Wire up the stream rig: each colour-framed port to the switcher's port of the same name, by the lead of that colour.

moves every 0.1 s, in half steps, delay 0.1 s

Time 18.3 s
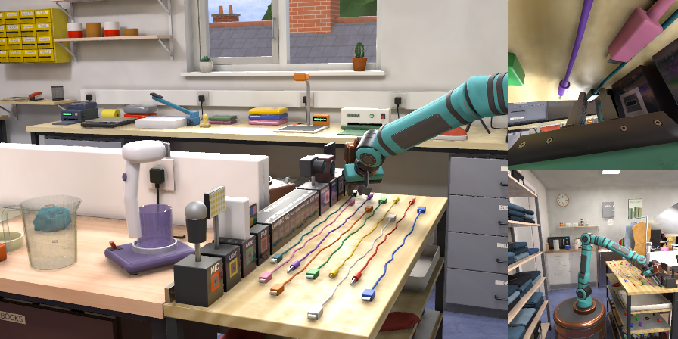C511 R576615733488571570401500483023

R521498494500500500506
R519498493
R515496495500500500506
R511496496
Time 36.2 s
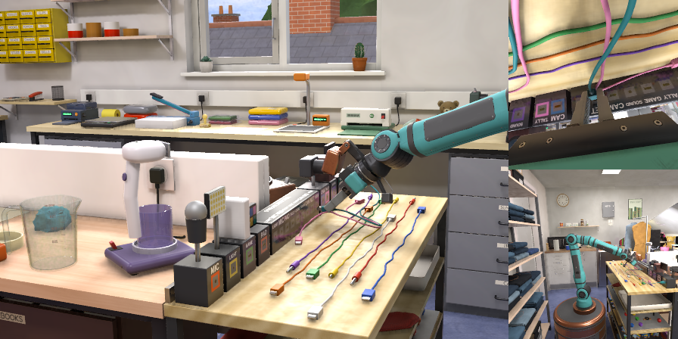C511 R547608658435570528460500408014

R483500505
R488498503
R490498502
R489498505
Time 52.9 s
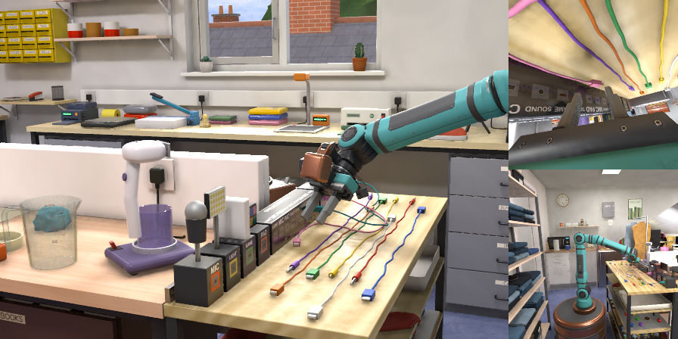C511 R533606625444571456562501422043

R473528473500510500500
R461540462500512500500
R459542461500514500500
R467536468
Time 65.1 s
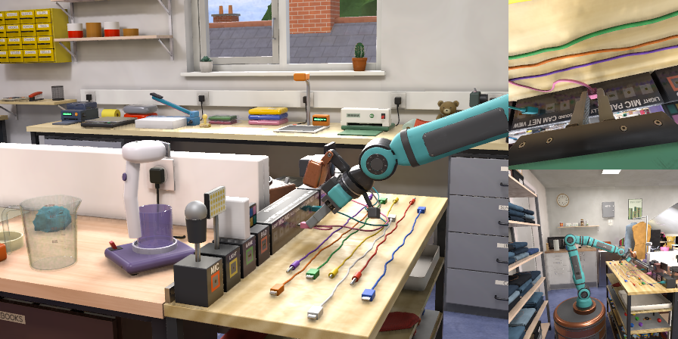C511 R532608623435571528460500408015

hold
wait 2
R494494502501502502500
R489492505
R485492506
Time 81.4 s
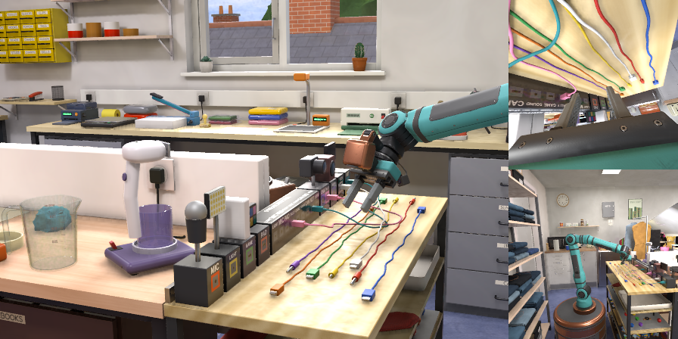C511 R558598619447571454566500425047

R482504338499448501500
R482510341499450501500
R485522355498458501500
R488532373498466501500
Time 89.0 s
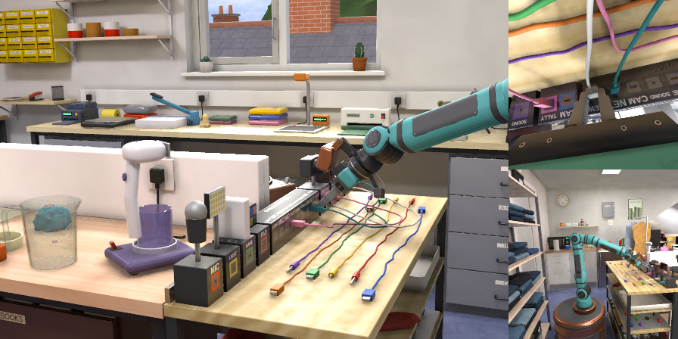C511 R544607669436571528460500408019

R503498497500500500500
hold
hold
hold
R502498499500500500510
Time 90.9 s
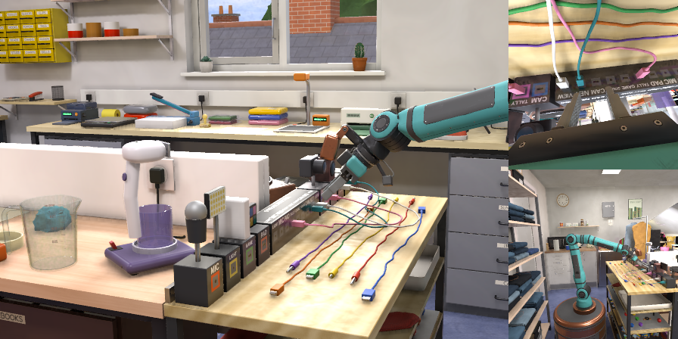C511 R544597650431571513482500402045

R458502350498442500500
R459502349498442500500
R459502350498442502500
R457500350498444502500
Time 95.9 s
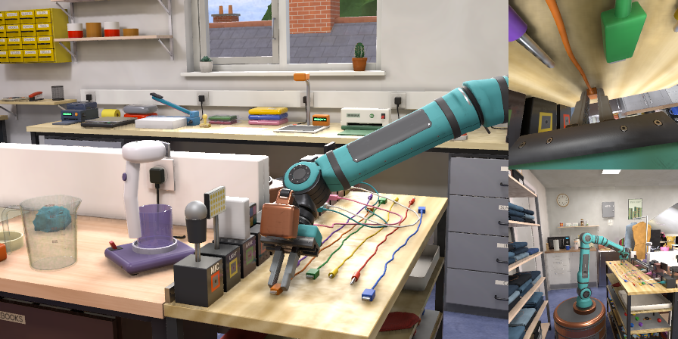C511 R510615542470571436590500457016

R501432506498538501500
R499442512499546503500
R499456514501550502500
R500470517501552502500
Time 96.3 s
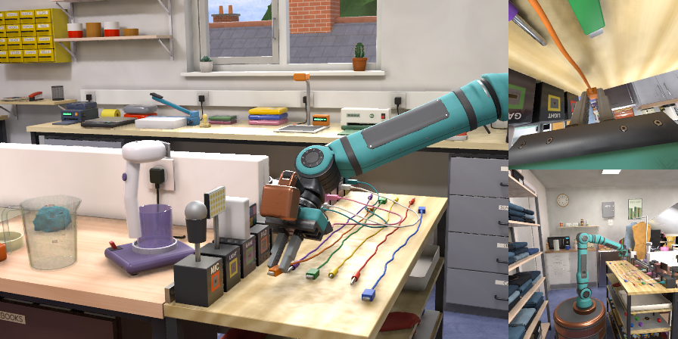C511 R509606543458571443580500441016

R499480518500552500500
R499486523500554500500
R499488524500554500500
R501490524502554501500
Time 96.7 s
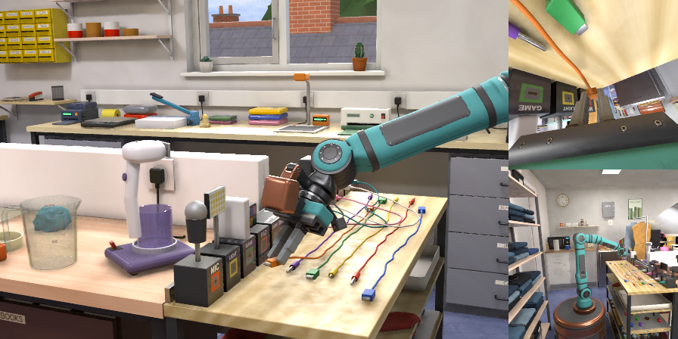C511 R509603546444571457561499421016

R503492524502552501500
R503492525502552501500
R505492530500552500500
R507492534499554502500
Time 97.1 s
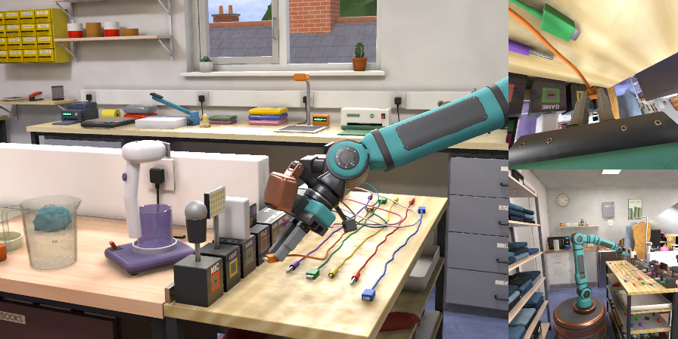C511 R509602550435571474537500407016

R512492538499554502500
R516494546499554502500
R521494555500554502500
R529494569502554502500
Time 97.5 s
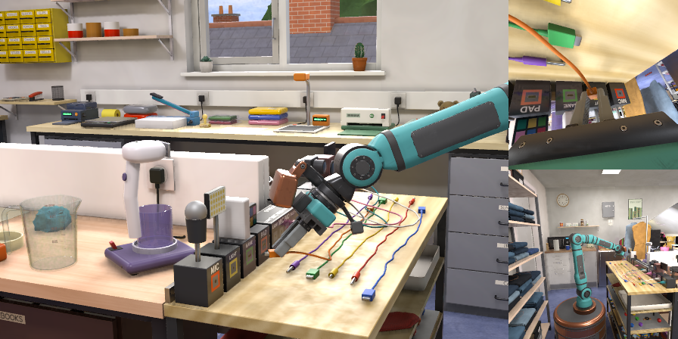C511 R510602556430571493510500401016

R537494581502554502500
R540496592502554500500
R539502597500554500500
R525510593500548500500
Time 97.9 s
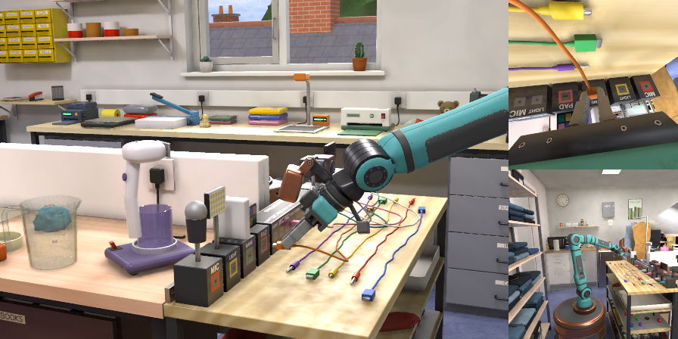C511 R515602568430571512483500402016

R508518584500540500500
R489524565502528499500
R476528546502518499500
R477522528
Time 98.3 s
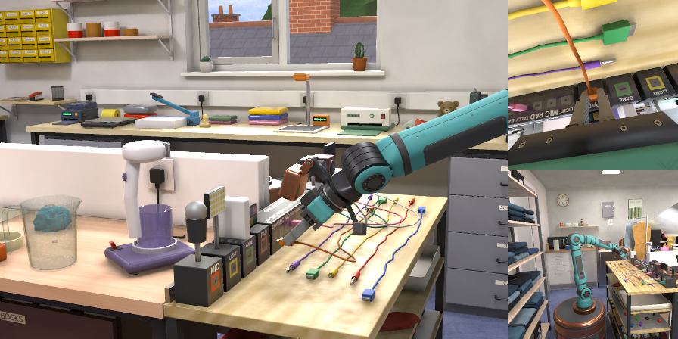C511 R516605580434571526463500407016

R481516516500506500500
hold
hold
hold
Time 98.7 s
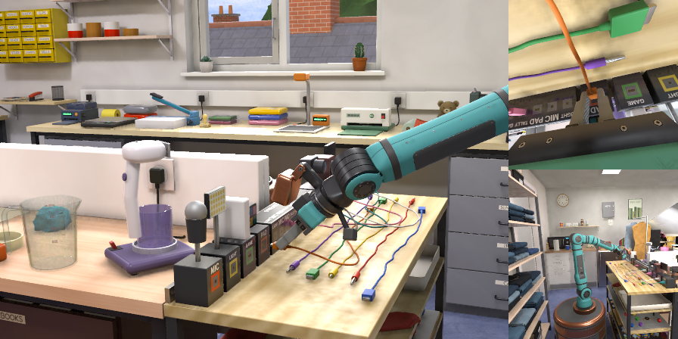C511 R513607583435571528460500408016

hold
R495498502
R490498507
R486498508
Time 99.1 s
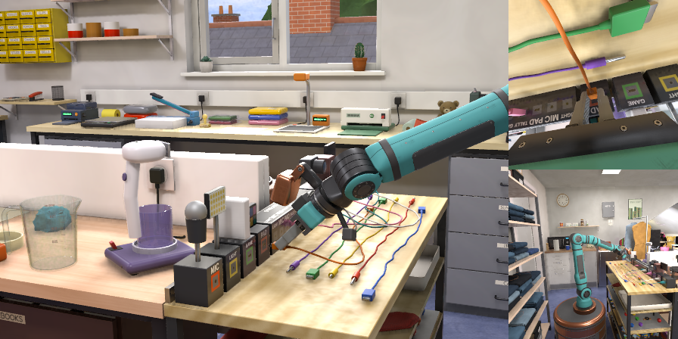C511 R512607583435571528460500408016

R488498507
R489496505
R491496504
R487498506
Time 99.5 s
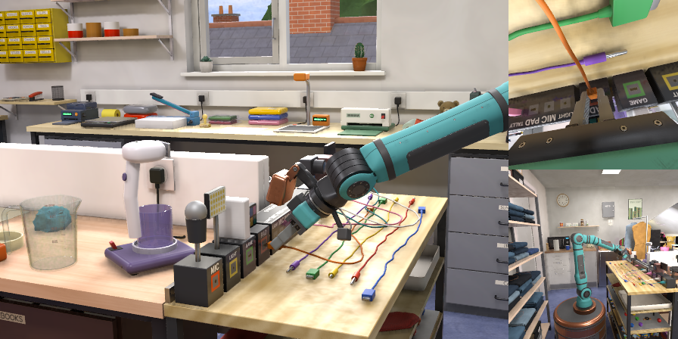C511 R510608584435571528460500408016

R484498509501500502500
R479498511502500504500
R477498512
R476498510
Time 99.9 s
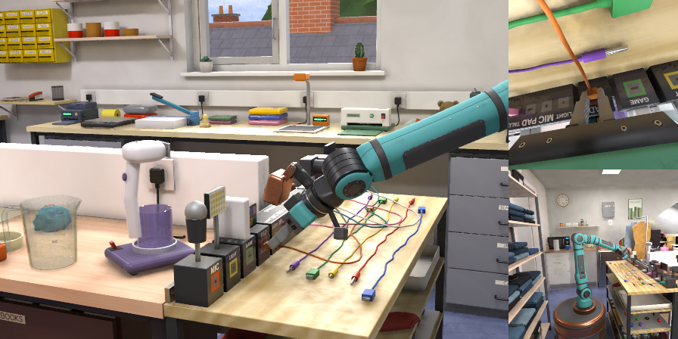C511 R508608585435571528460500408016

hold
R493498503
R502498499501498502500
R504498500
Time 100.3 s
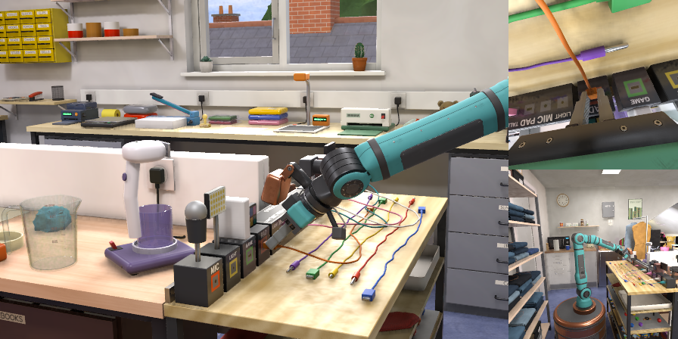C511 R508608585436571528460500409016

hold
R504498500
hold
hold
R504498500500500500510
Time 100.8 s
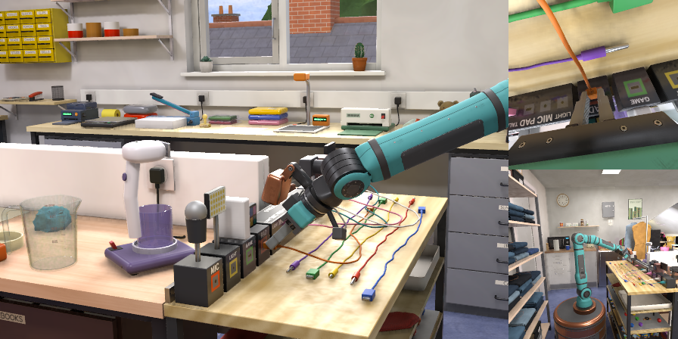C511 R508608585435571528460500408016

R504498500500500500508
hold
R502496499
hold
hold
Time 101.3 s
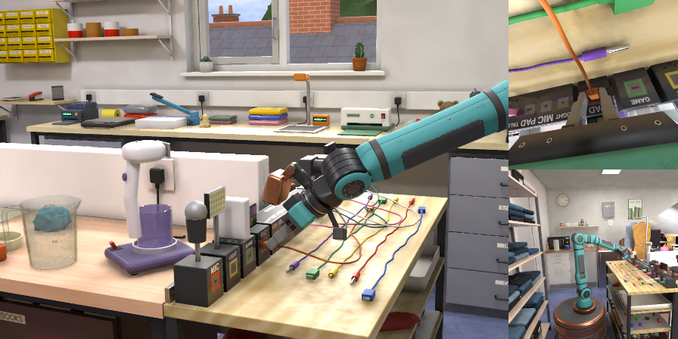C511 R508608585435571528460500408024

hold
R511476495500496500500
R518456492500492500500
R531438487500480500500
R539438484500470500517
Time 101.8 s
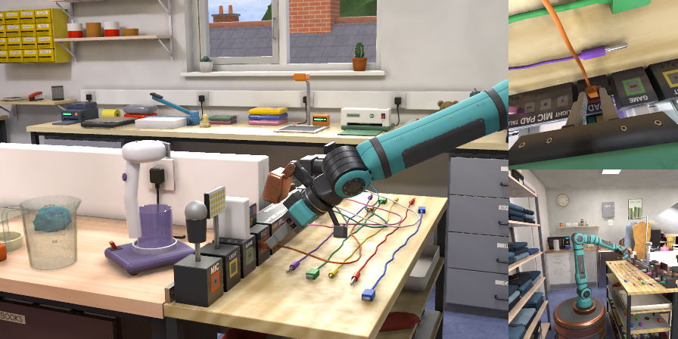C511 R509606584435571527461500408024

R540450482500458500500
R538468483501452502500
R534482482501448502500
R533492483500448502500
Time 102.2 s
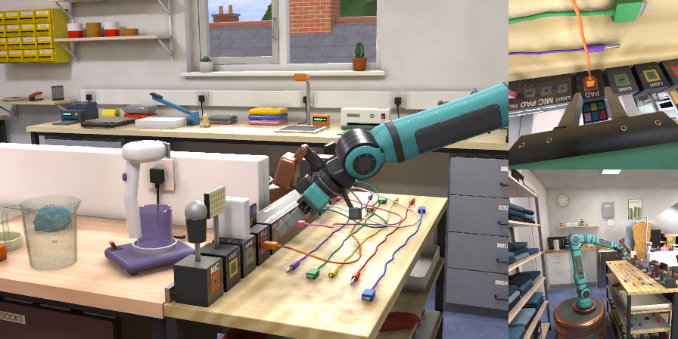C511 R514598582431571515479500402041

R534496483500446500500
R533500483500446500500
R532500482500446500500
R531498482500446502500
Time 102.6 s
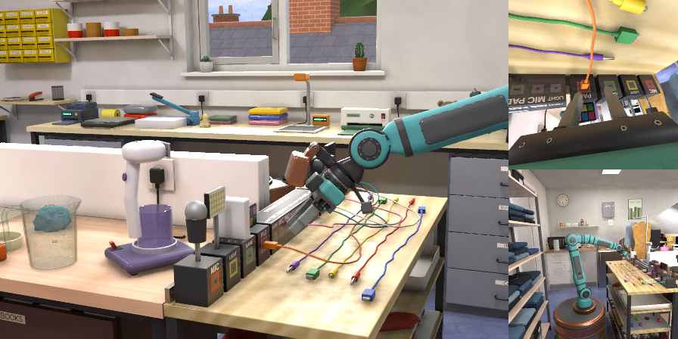C511 R519598580430571496506500400041

R533498482500446502500
R533500480500446502500
R534500482500446500500
R534502482500446500500
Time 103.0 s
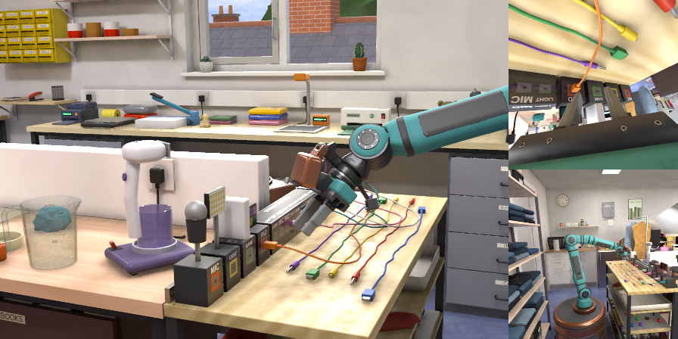C511 R524598577433571477534500406041

R534502482500446500500
R536504483498446499500
R538506481498446499500
R541510480498446499500
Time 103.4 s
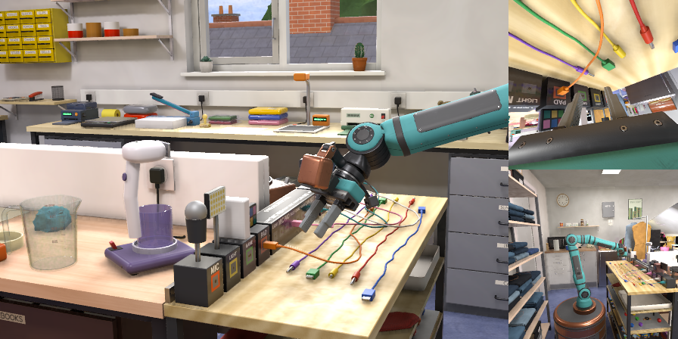C511 R529599574443571459558501419041

R544518479500446500500
R548524479500446500500
R548528478500450500500
R545526480500454500500
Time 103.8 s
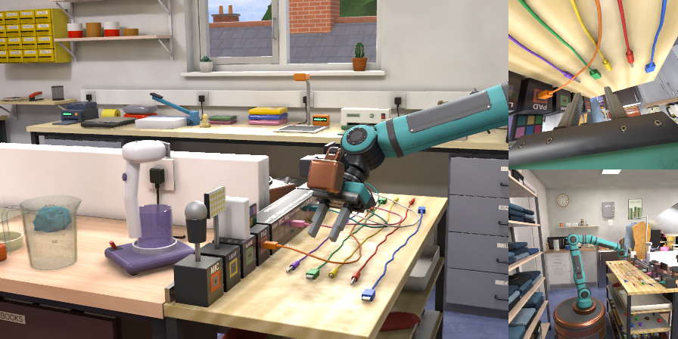C511 R535601571456571445579500438041

R538522484499464498500
R528518488499472498500
R519510492499482498500
hold
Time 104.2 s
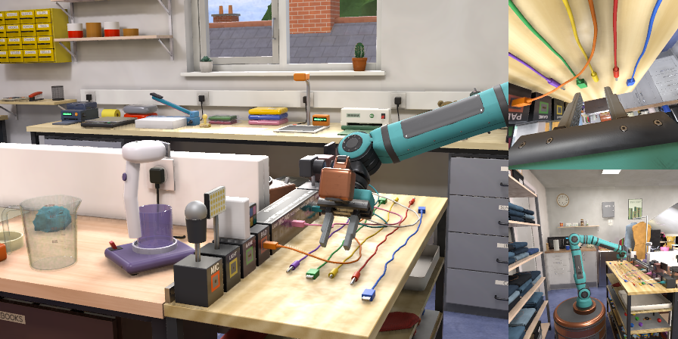C511 R541605569469571436590500457041

hold
hold
hold
R498514490500498500480
R494528481
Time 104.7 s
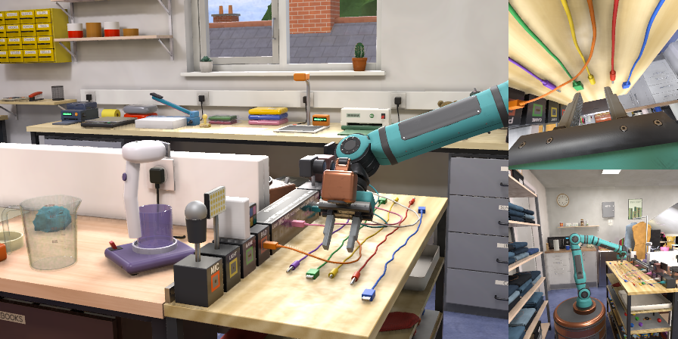C511 R542606568472571435592500461041

R491538473500496500500
R490540472
R492538475
R493536479
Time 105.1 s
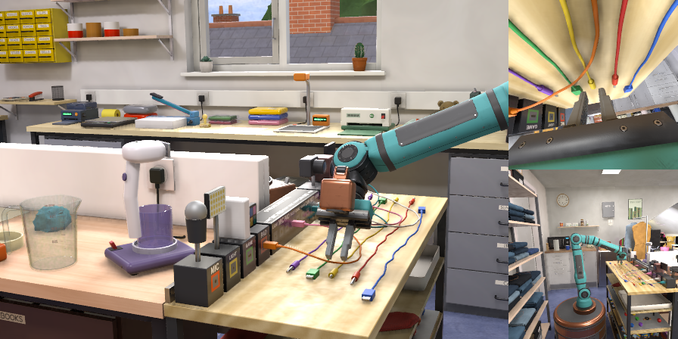C511 R540610565473571435592500462021

R495528487
R499518492
R501510497
hold
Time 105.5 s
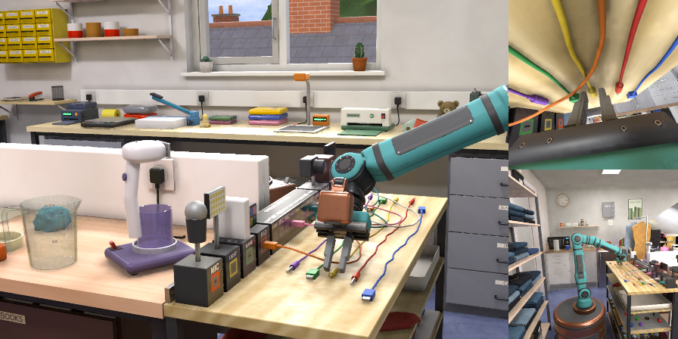C511 R539616563474571434593500462021

hold
R502498499500500500479
hold
hold
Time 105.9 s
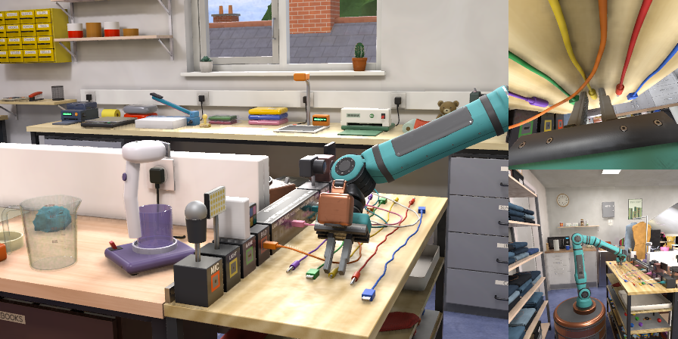C511 R539616563474571434593500462012

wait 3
R501482497501508502500
R500466494501516502500
R496442491501528502500
R493426488500538500500
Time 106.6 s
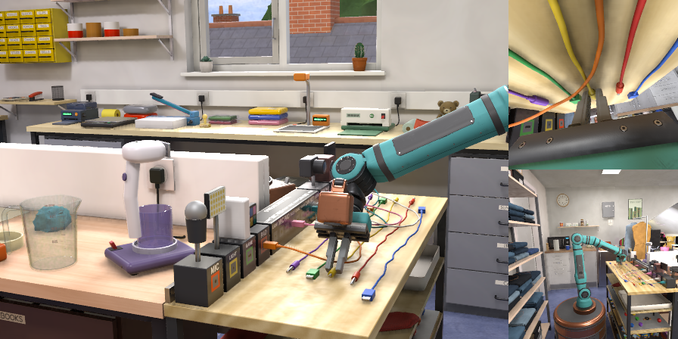C511 R539615562472571435592500460011

R484426485500546500500
R477434483498552501500
R468448480499554503500
R465460479500554503500
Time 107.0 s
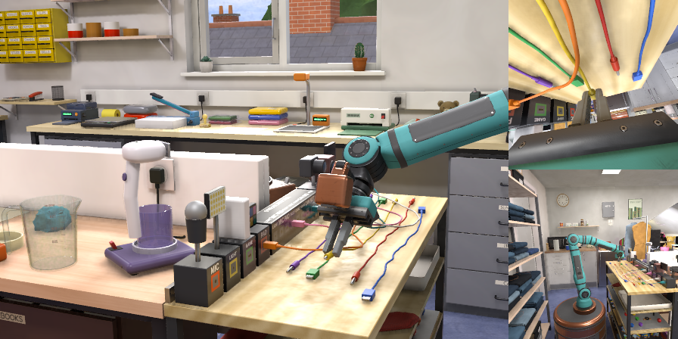C511 R537605560459571443581500441011

R459470477500554503500
R458478477500554503500
R455484476500554500500
R456488476500554500500
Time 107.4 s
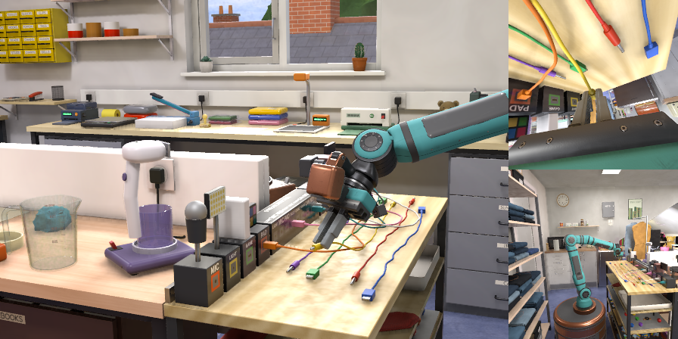C511 R531600557444571457561500421011

R454488475500554500500
R455490474501554503500
R455492474501554503500
R456494474499552502500
